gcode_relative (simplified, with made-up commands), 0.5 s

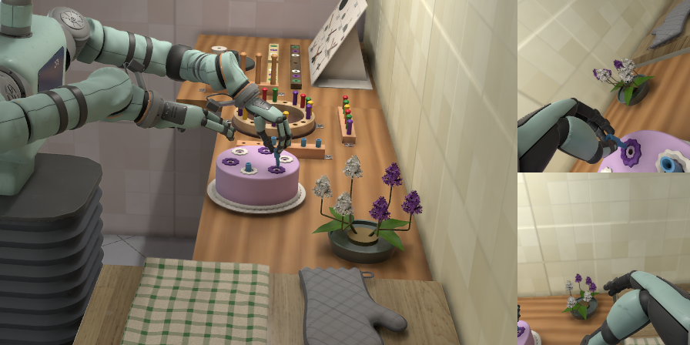R 441 -212 284, 34 69 -64, 93 -34 12, 81, tips 13 -10 103, 18 89 104, 3 90 105. L 563 76 137, 23 -6 -97, -91 34 -23, 4, tips 12 -31 104, 20 -48 105, 5 -47 105. Base. Camera 596 -1657 857, -4 91 -41, 100 6 4

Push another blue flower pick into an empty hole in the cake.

T2 G91 G1 X-1.7 Y0.3 Z-16.8 A3.0 B1.9 C0.5 S0.0
T2 M100 (thumb) 0.7 -2.5 -0.9
T2 M100 (index) -0.4 2.7 -0.4
T2 M100 (middle) 0.2 2.4 -1.4
